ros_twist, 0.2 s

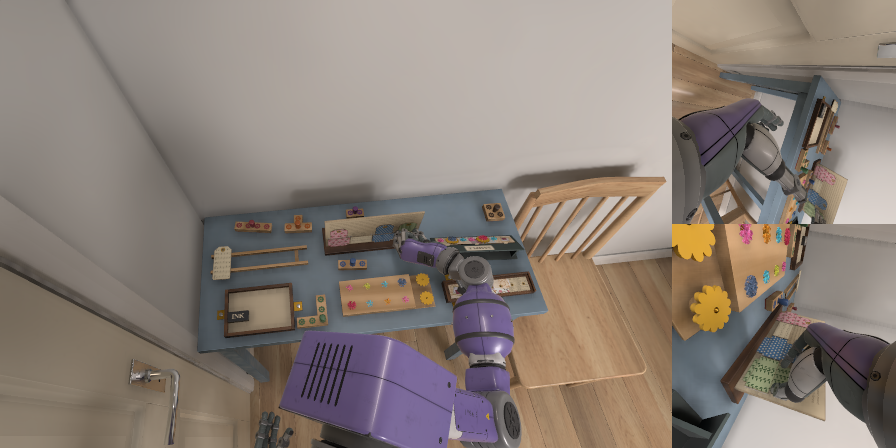R 47 -628 78, 36 -82 -44, 92 40 1, 18, tips 16 24 124, 15 67 125, 6 46 63, -10 44 56. L 211 -111 64, 1 -99 14, -58 11 81, 96, tips 15 12 123, 21 -106 124, 4 -106 125, -13 -107 122. Base. Camera 89 -126 979, 14 -46 -88, -96 -29 0

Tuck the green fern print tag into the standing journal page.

right_twist: {linear: {x: 0.001, y: 0.001, z: -0.019}, angular: {x: 0.00, y: 0.00, z: 0.00}}
right_gripper: {position: 0.002}
right_thumb: {thumb_x: 0.000, thumb_y: 0.000, thumb_z: 0.000}
right_index: {index_x: 0.000, index_y: 0.000, index_z: 0.000}
right_middle: {middle_x: 0.000, middle_y: 0.000, middle_z: 0.000}
right_ring: {ring_x: 0.000, ring_y: 0.000, ring_z: 0.000}
left_twist: {linear: {x: 0.000, y: 0.000, z: 0.000}, angular: {x: 0.00, y: 0.00, z: 0.00}}
left_gripper: {position: 0.096}
left_thumb: {thumb_x: 0.000, thumb_y: 0.000, thumb_z: 0.000}
left_index: {index_x: 0.000, index_y: 0.000, index_z: 0.000}
left_middle: {middle_x: 0.000, middle_y: 0.000, middle_z: 0.000}
left_ring: {ring_x: 0.000, ring_y: 0.000, ring_z: 0.000}
cmd_vel: {linear: {x: 0.000, y: 0.000}, angular: {z: 0.00}}
